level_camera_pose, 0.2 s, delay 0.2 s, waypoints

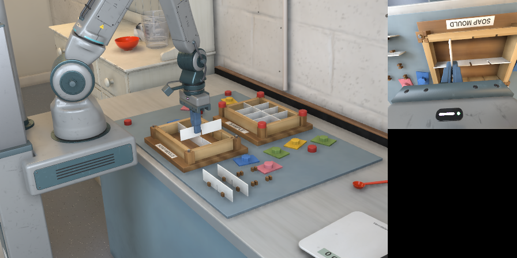R -27 644 1507, 0 100 0, -51 0 86, 2. Base. Camera 742, -2 39 92, 100 5 0
R493661627500600500449500586002 B500500500

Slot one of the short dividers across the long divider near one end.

R494663627500600500449500586000
